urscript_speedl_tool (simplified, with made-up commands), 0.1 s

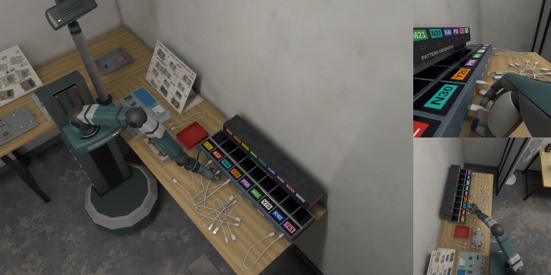R 10 1677 918, 57 73 37, 54 0 -84, 2, tips 18 35 106, 18 58 108, 6 45 63. Base. Camera 1703, -2 82 57, 100 3 0

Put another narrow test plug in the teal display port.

speedl(in_tool([0.011, 0.004, 0.010, 0.06, -0.16, 0.00]), a=5)
rq_move(255)
set_thumb([0.000, 0.000, 0.000])
set_index([0.002, 0.000, -0.010])
set_middle([0.000, 0.000, 0.000])
set_base([0.000, 0.000, 0.00])
